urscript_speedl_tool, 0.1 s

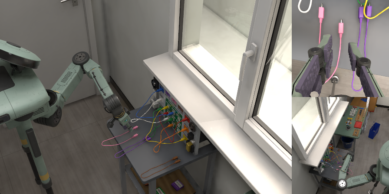R -113 1498 1391, 27 94 22, 63 0 -78, 26. Base. Camera 2361, -1 68 74, 100 1 0

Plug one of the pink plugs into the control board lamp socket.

speedl(in_tool([0.002, 0.000, 0.171, 0.09, -0.35, -0.26]), a=5)
rq_move(211)
set_base([0.000, 0.000, 0.00])
